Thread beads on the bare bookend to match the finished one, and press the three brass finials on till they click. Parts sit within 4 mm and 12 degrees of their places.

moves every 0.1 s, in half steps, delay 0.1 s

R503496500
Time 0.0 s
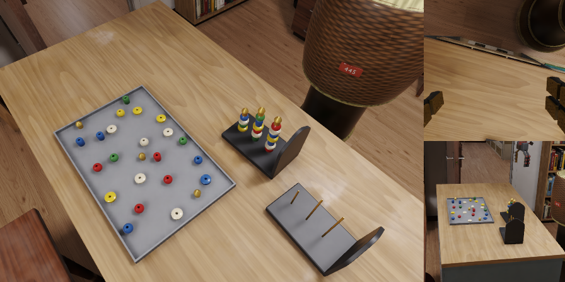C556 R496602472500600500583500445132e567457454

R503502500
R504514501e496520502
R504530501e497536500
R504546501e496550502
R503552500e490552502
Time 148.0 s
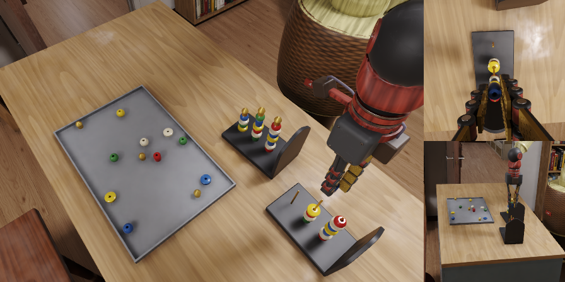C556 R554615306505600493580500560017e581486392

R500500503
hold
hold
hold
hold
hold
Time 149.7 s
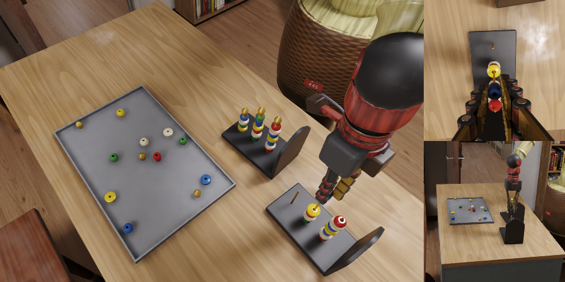C556 R553625306505600494580499560017e580490389

R500524503
R499528504
R499540504
R500548503500500500518
R500544503
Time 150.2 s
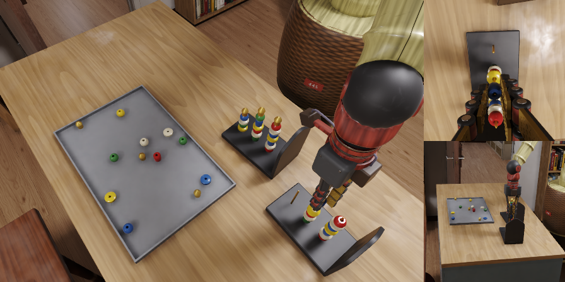C556 R553634306505600493580500560017e578494385

R500528503
R499510504
hold
hold
hold
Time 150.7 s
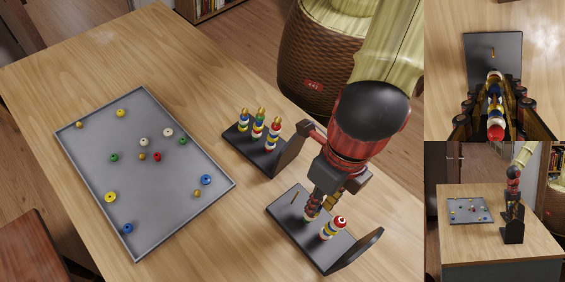C556 R553639306505600493580500560030e577498382

hold
hold
hold
R500484503
R500468503
R499444502
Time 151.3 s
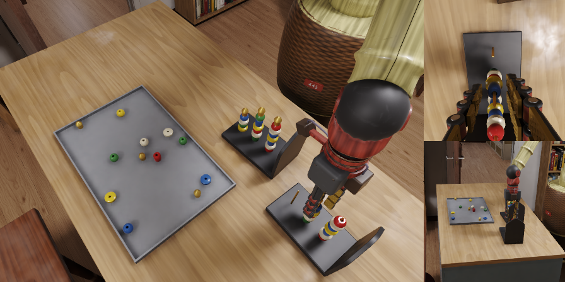C556 R553638306505600493580500560035e577498382

R497426503
R493414505
R485416508
R460434516
R434454523500500500504
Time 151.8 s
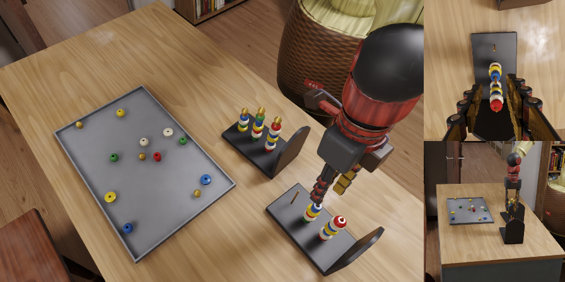C556 R552620307505600493580500560035e579489390

R411482532
R398500537502500501500
R396514541503500503500
R396520541505500504500
R397522539
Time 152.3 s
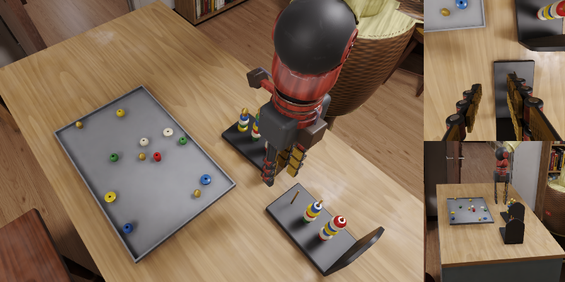C556 R528619315505600494580500560039e570489394

R397522539505500504500
R396522541
R396522540503500505500
R396524541
R397522539503500505500
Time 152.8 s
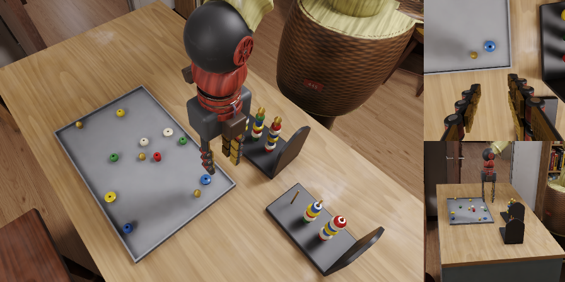C556 R501625325503600497580499560039e557495394

R397522539
R398522537503500503500
R397522539502500504500
R397522539502500504500
R398522537
